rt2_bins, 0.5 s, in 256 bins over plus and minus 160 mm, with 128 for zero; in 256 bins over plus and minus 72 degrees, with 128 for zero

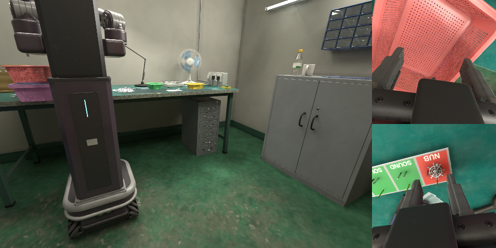R 509 89 820, 0 -1 -100, 7 100 -1, 41. L 327 241 1013, -1 0 -100, 19 -98 0, 94. Base. Camera -1107 -64 963, 84 -43 -32, -45 -89 2

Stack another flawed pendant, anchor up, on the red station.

0 128 73 130 128 128 44 144 128 128 128 128 128 128 0 128 128 128
